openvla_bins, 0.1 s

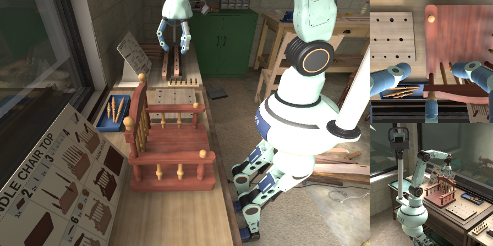R -25 -265 722, -1 80 61, -47 53 -71, 60, tips 0 -38 147, 33 19 146, -32 19 146. Base. Camera 633, 1 -79 -61

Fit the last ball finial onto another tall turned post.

done
